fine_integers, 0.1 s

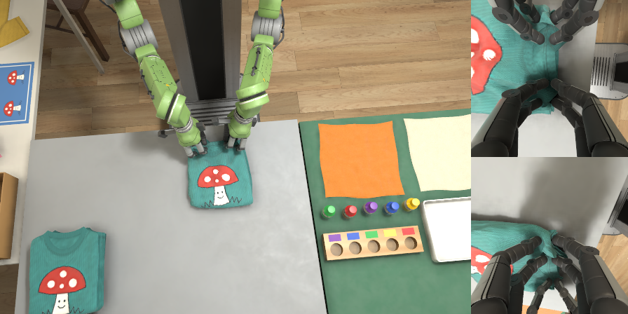R 385 -49 21, 12 21 -97, -99 -3 -13, 15, tips 18 -19 147, 18 12 147, -18 11 147, -18 -11 147. L 376 58 22, 13 -25 -96, -99 -3 -13, 2, tips 19 9 147, 18 -9 147, -18 -19 146, -18 11 147. Base. Camera 817 26 1179, -32 3 -95, 10 100 0
38480,-4936,2147,-20937,20130,832,1519,1817,-1947,14656,1842,1172,14725,-1842,1077,14668,-1842,-1134,14690,37597,5776,2240,21487,-21265,4186,220,1855,911,14672,1842,-909,14702,-1842,-1925,14635,-1842,1148,14735,0,0,0

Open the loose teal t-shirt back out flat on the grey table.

38459,-4916,1843,-20952,20167,940,943,1832,-1977,14686,1842,472,14625,-1842,577,14668,-1842,-534,14690,37519,5772,1832,21433,-21205,4086,0,1855,411,14672,1842,-309,14702,-1842,-1965,14720,-1842,448,14635,-21,-5,0
